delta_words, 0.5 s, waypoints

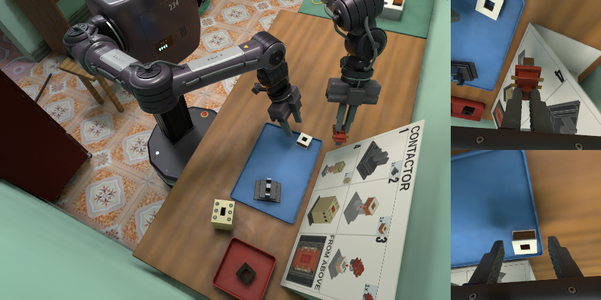R 162 714 485, 37 89 -25, 54 1 84, 54. L 262 599 400, -6 88 -47, 99 -1 -15, 9. Base. Camera 775, -7 87 50, 100 8 0

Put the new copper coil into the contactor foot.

R right 20 down 34 near 15 tipaway 1 L right 1 near 1 tipaway 0 close 9 B500500500
